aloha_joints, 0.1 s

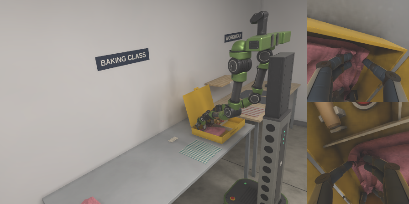R joints -20 3 69 -43 -28 -114, 549 -79 46, 24 12 -96, -95 21 -22, 26, tips 0 -22 145, 12 21 146, -12 21 146. L joints -22 4 68 -45 -29 -111, 548 64 44, 24 -13 -96, 96 20 21, 26, tips 0 22 145, 12 -21 146, -12 -21 146. Torso joints 819. Base. Camera -588 1626 1040, 72 -62 -32, -67 -73 -10
[-0.392, 0.062, 1.188, -0.778, -0.499, -1.945, 0.21, 0.000, 0.022, 0.145, 0.012, -0.021, 0.146, -0.012, -0.021, 0.146, -0.357, 0.046, 1.211, -0.749, -0.484, -1.989, 0.21, 0.000, -0.022, 0.145, 0.012, 0.021, 0.146, -0.012, 0.021, 0.146, 0.819, 0.000, 0.000, 0.000]

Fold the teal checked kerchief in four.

[-0.399, 0.058, 1.182, -0.850, -0.487, -1.870, 0.14, 0.000, 0.016, 0.143, 0.012, -0.017, 0.145, -0.012, -0.017, 0.145, -0.357, 0.042, 1.210, -0.798, -0.467, -1.936, 0.13, 0.000, -0.016, 0.143, 0.012, 0.017, 0.145, -0.012, 0.017, 0.145, 0.819, 0.000, 0.000, 0.000]
